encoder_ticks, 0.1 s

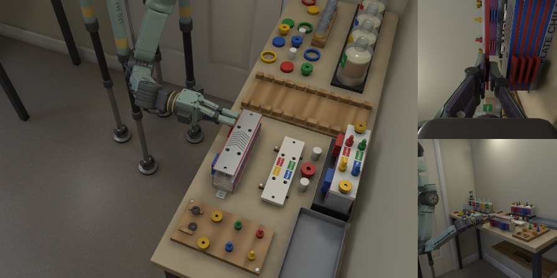R joints 132 22 -93 127 91 -56 40, 673 -151 89, 90 44 1, 1 0 -100, 4. Torso joints 593. Base. Camera 1169 -644 889, -48 40 -78, 65 76 -1
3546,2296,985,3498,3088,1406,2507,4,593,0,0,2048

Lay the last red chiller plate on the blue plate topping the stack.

3548,2292,984,3495,3086,1400,2505,0,594,0,0,2048
